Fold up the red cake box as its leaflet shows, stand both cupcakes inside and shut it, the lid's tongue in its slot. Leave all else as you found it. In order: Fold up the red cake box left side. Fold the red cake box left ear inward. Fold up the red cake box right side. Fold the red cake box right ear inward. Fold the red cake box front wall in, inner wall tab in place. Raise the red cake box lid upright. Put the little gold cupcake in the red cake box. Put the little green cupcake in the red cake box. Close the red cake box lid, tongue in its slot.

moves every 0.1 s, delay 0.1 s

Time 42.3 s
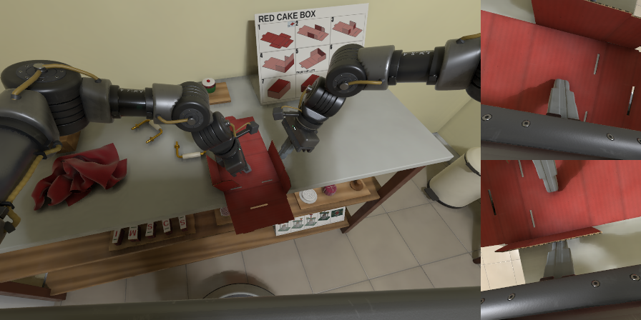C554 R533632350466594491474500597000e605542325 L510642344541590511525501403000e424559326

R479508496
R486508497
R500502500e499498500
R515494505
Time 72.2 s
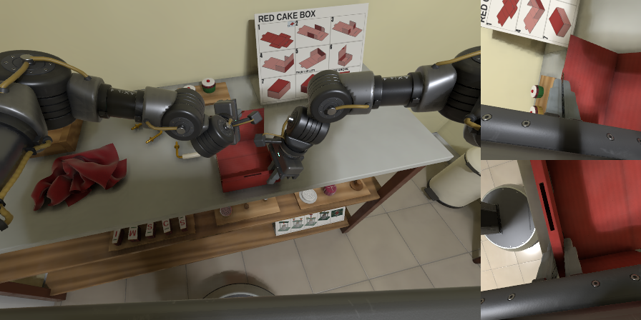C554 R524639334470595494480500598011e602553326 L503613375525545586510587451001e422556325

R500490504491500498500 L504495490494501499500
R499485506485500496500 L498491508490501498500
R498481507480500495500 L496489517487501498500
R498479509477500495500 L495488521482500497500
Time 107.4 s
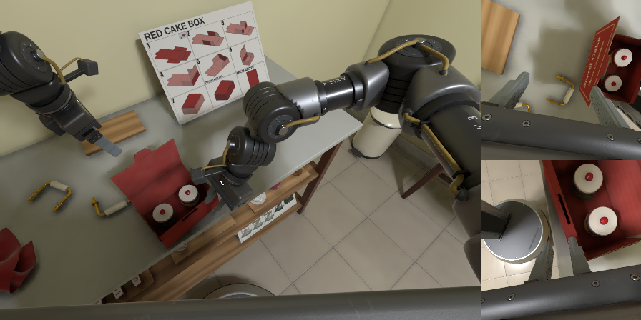C554 R486628307458590485441486580025e573552332 L426596335510598520571507430095e369517289

R503503504499501499500 L503500506500501500500 B496500507
R503503505 L504500508500502500500 B495500510
R504504506499501499500 L505500510 B494500511
R506504507500502499500 L508500513500502500500 B494500512
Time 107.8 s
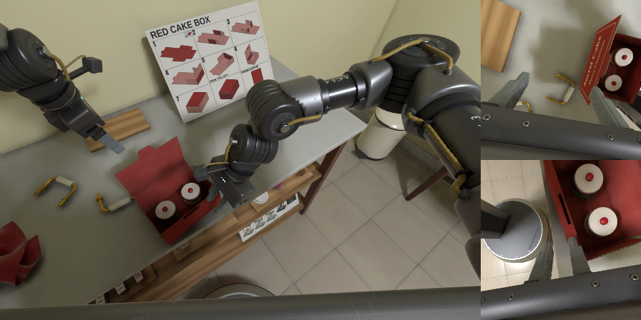C554 R487628309458590485442487580025e574552332 L428596338510598519570507429095e371516291

R508504509500503499500 L511500515500503500500 B493500514
R509503510499503500500 L513500517500503500500 B492500517
R509503510499503500500 L513501518500503500500 B491500519
R509503510499503500500 L514500519500503500500 B490500519
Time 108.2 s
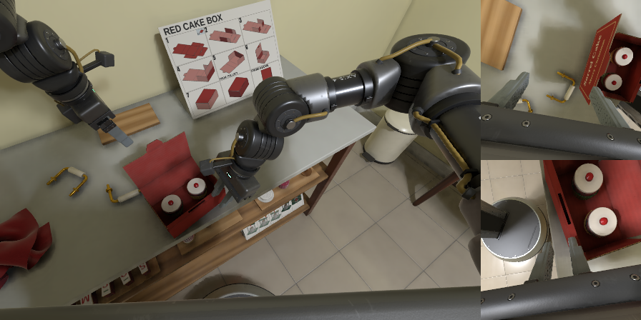C554 R490628313458590487445486583025e578552331 L432596343511598519567507426095e376516296

R511504512499503499500 L516500521500504500500 B490500521
R514503512499504499500 L519500521501505500500 B490500521
R515503513499504499500 L521501522501505500500e522497516 B489500522
R515503513499504500500 L521500523500504500500 B489500523
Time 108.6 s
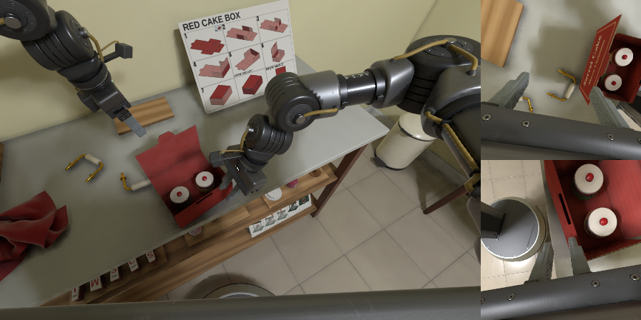C554 R496628318457590489450487586025e585551331 L439596352512598518563507422095e384516302

R515503512499505500500 L521499522500504499500 B489500524
R516504512499505500500e518498496 L523500522500505499500 B489500525
R516504512500505499500e516499496 L523501522500505500500 B489500524
R517503511500505499500e515499496 L524501522501505500500 B489500524
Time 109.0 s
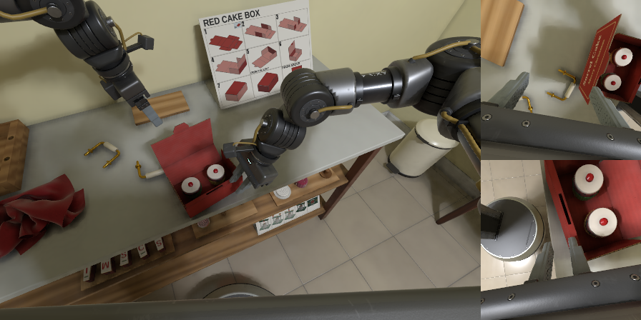C554 R502628323456590492456487589025e592551329 L448596361513598517557506418095e394515309

R518503511499505500500 L524500521501505500500 B489500523
R518503510499504500500 L524500520500505500500 B490500523
R518503509499504500500 L525499518500505500500 B490500521
R518504509499505499500 L525501518500505500500 B491500521
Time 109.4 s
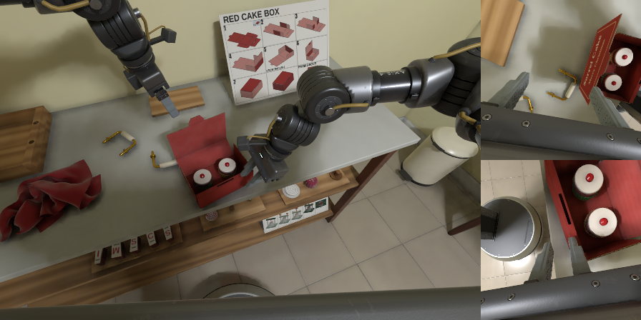C554 R509628328456590495462486591025e599551327 L458596369514598516552507415095e406516315

R517504508499505499500 L524501516501504500500 B491500519
R517504507499504499500 L522500515501504500500 B492500517
R517503506499504500500 L521500513500504500500 B493500516
R517503505499504499500 L520500512500504500500 B494500514
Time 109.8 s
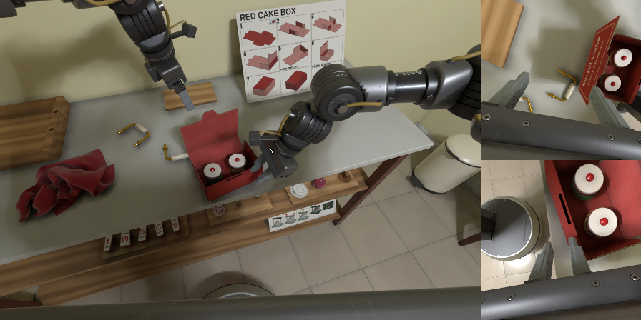C554 R515628331456590497467486593025e606551325 L468596375515598516546507412095e417517319

R516504505499504499500 L519501510500503500500 B495500512
R514504503499503499500 L517501508500503500500 B496500509
R512504502499503499500 L514501507 B497500507
R510504501 L511500505500502500500 B498500505
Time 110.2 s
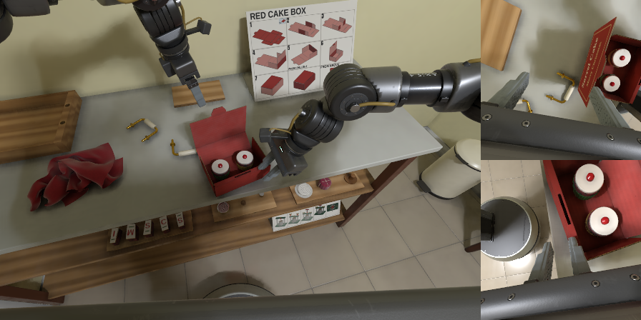C554 R520628332455589499471486595026e610551323 L474596378516598515543507410095e423518321

R509504500499502499500 L509500503
R507504499499502499500 L507500502
R506504499 L506501502500501500500
R505504499
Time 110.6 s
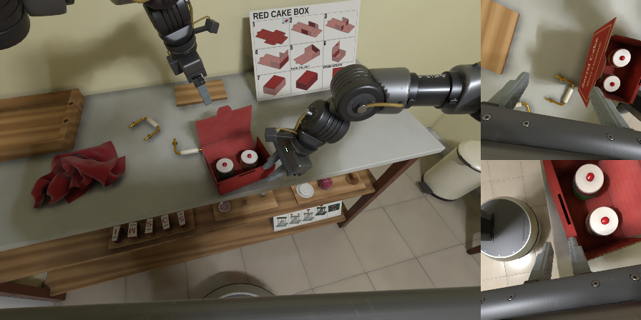C554 R523628332455589500473486595026e613551321 L478596380516598514541507409095e428518322

L502500501
hold
hold
R503504499499501499500
hold
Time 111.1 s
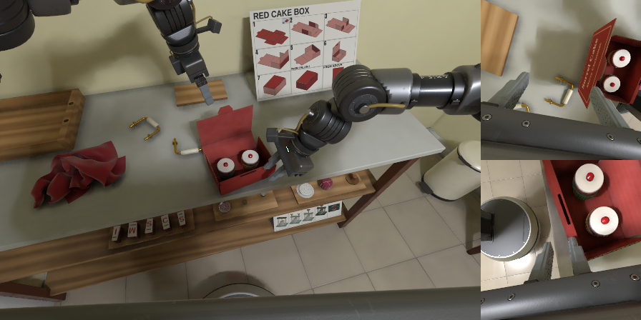C554 R523628332455589500473486595026e613551321 L479596380517598514540507409095e429518322

hold
R500500500500500500500 L512499488501500494460
R500499500 L524497476502500487460
R500499500 L530496468502501483460
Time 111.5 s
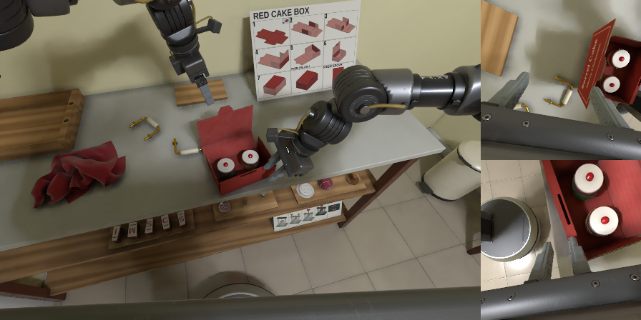C554 R523628332455589501474486595025e613551321 L480596378519597515540506409095e426518322

L528497469502501484460
L522506481501500489462
L516518494
L511523503
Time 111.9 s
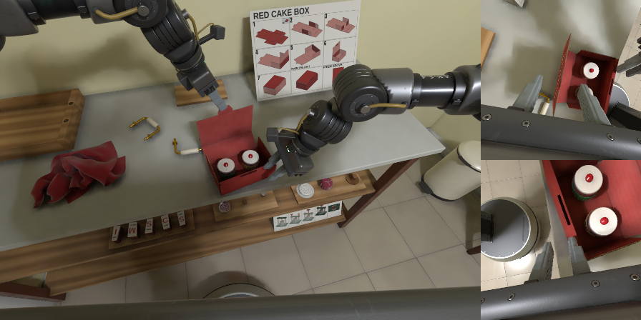C554 R523628332455589501474486595025e614551321 L491595368537591518541501409049e414524321

L508521504
L505512502
hold
hold
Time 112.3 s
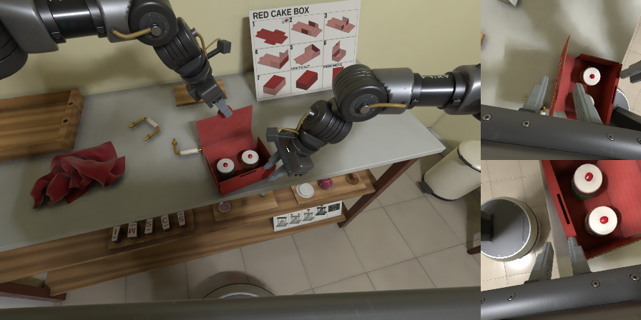C554 R523628332455589501474486596025e613551321 L494603368538591517541500409040e416530323

hold
L500501500
hold
hold
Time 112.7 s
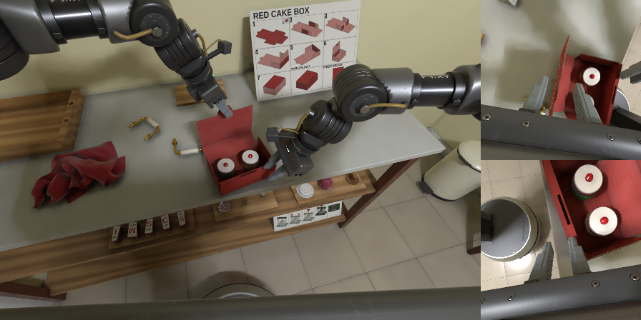C554 R523628332455589501474486596025e613551321 L494603368539591517541500409040e416530323

L498500499
hold
L499501500
hold
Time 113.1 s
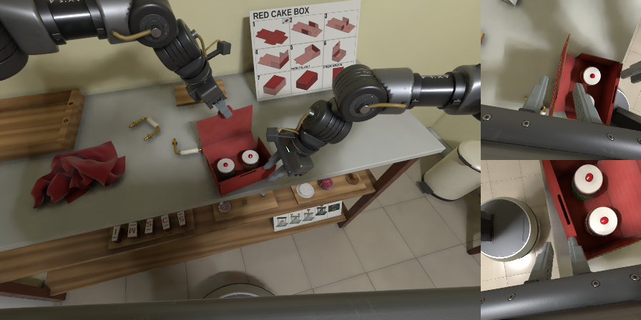C554 R523628332455589501474486596025e613551321 L494603368539591517541500409040e416530323

hold
hold
R500502500 L500499499500500500460
R500504500 L500498499
hold
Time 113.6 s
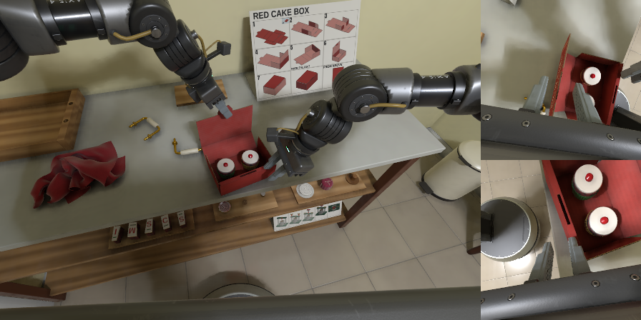C554 R523628332455589501474486596025e613551321 L494604368539591517541500409040e416530323

hold
hold
hold
hold
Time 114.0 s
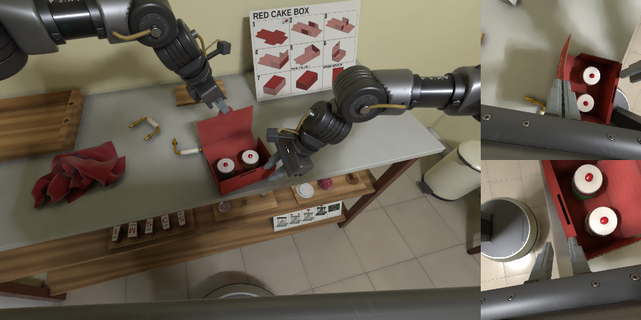C554 R523628332454589501474485595025e613551321 L494603368539591517541500409001e416530323

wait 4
L500500501
hold
hold
hold
L500501508504502502500e504495500
L499502516509503504500
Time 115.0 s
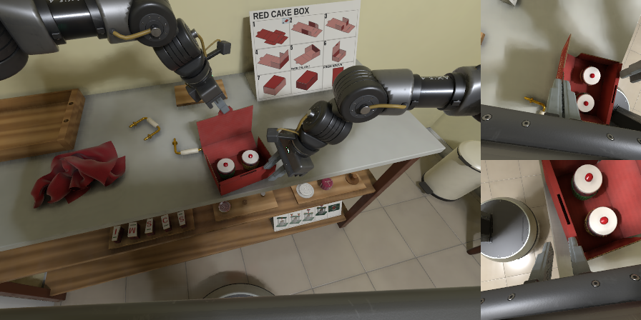C554 R523628332454589501474485595025e614551321 L494603369538591518540502408001e417529323

L498504523513504505500
L498507527515505506500
L500511530517506506500
L501514532519506507500
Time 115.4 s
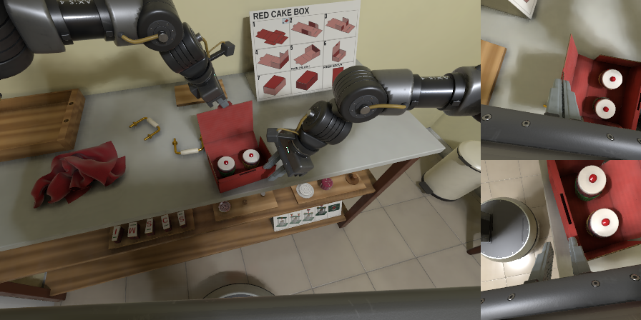C554 R523628332454589501474485595025e614551321 L493605378534589531533520408001e419529323

L502517533520506507500
L503520531521506506500e509515504
L501523527521504506500
L497526523522501506500
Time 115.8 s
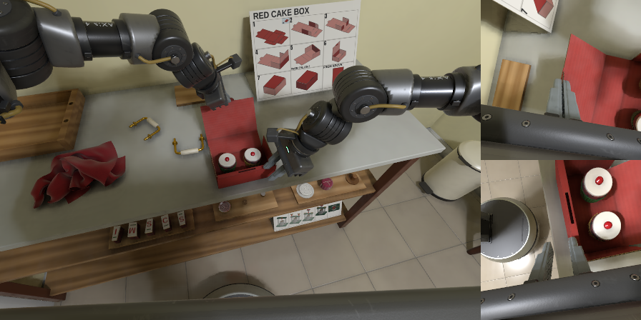C554 R523628332454589501474485595026e614551321 L494612390530580552523547415001e423534325

L495528520521500505500
L495530517521500505500
L496529513520499505500e507529501
L497527510518499505500
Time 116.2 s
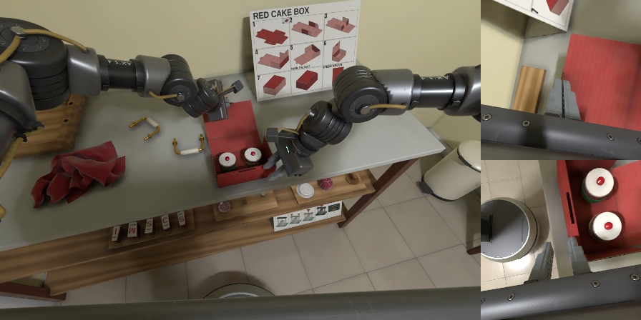C554 R523628332454589501474485595026e614551321 L493624398525564573518571431001e424544326

L497523507515499504500e504529499
L498517504512500503500e500527498
L500496495507499502500
L503474486
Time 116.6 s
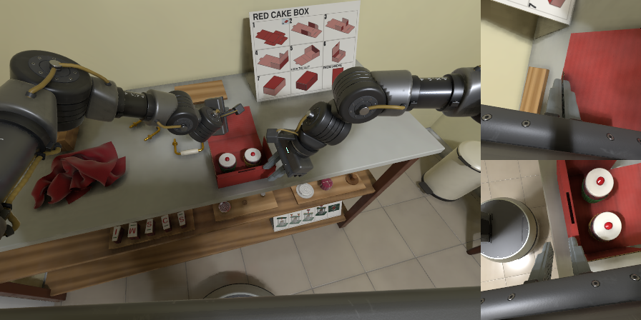C554 R523628333454589501474485595026e614552321 L492631399521550584514584447001e426556326

R501503498 L507461476502500500500
L510464467
L512471459502500501500e496488501
L513478454502500501500e501498500
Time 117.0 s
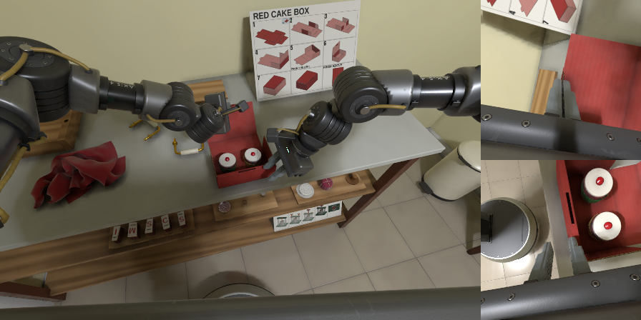C554 R523628332454589501474485595026e614552321 L494618390521548585514585449001e422550326

L514488451503500501500e506513501
L514494455e508529499
L509488477495501498500e499522498
L502478500487501496500
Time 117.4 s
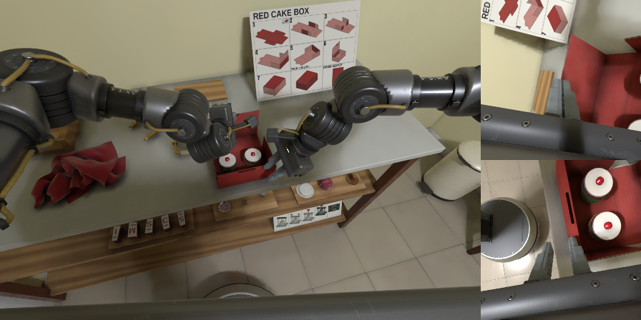C554 R523629332454589501474485595026e614552321 L499612371521547586513586450001e422556325

L497476510484499496500
L497482507484499496500
L496494513484499496500
L495504521484500495500
